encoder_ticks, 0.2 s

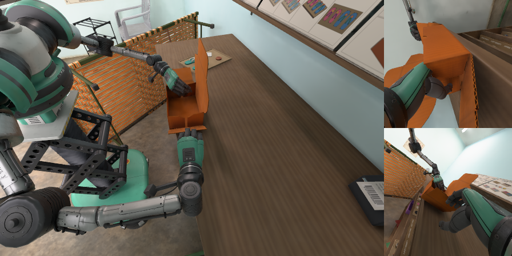R joints 35 52 -22 72 132 -82 -93, 508 -277 889, 15 62 -77, 7 77 64, 52, tips 15 13 124, 21 80 126, 4 80 125, -13 81 122, -28 83 109. L joints 40 49 -49 103 74 -28 -88, 572 98 840, 81 -13 -57, 15 99 -2, 0, tips 15 -41 121, 24 -56 120, 3 -54 116, -15 -80 123, -28 -83 109. Torso joints 232. Base. Camera 476 -617 1369, 10 66 -75, 98 -20 -4
2450,2645,1796,2866,3553,1116,986,52,15,13,124,21,80,126,4,80,125,-13,81,122,-28,83,109,2505,2600,1485,3222,2891,1727,1047,0,15,-41,121,24,-56,120,3,-54,116,-15,-80,123,-28,-83,109,232,0,0,2048

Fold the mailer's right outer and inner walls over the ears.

2447,2559,1818,2753,3617,1051,924,52,15,14,124,21,80,126,4,80,125,-13,81,122,-28,83,109,2491,2599,1481,3216,2897,1755,1015,0,19,-58,114,23,-51,118,5,-46,112,-14,-80,123,-28,-83,109,231,0,0,2048
